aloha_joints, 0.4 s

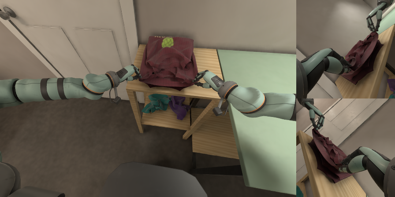R joints 81 76 -94 122 -26 -34 129, 538 -127 78, 48 39 -79, 61 50 62, 0, tips 13 30 106, 18 43 106, 3 42 107. L joints 61 73 -69 123 -7 -31 101, 536 123 77, 48 -38 -79, -62 49 -61, 0, tips 11 -36 104, 18 -40 105, 4 -35 103. Torso joints 176. Base. Camera 181 13 477, 52 11 -85, 15 -99 -3
[1.066, 1.273, -1.205, 2.148, -0.130, -0.537, 1.769, 0.00, 0.011, -0.036, 0.104, 0.018, -0.040, 0.105, 0.004, -0.035, 0.103, 1.412, 1.320, -1.635, 2.136, -0.446, -0.596, 2.253, 0.00, 0.013, 0.030, 0.106, 0.018, 0.043, 0.106, 0.003, 0.042, 0.107, 0.176, 0.000, 0.000, 0.000]

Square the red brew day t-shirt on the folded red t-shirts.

[1.030, 1.253, -1.189, 2.116, -0.174, -0.512, 1.770, 0.00, 0.018, -0.068, 0.086, 0.015, -0.019, 0.093, 0.004, -0.028, 0.099, 1.366, 1.311, -1.610, 2.100, -0.514, -0.565, 2.278, 0.00, 0.018, 0.067, 0.086, 0.015, 0.019, 0.093, 0.005, 0.026, 0.098, 0.176, 0.000, 0.000, 0.000]
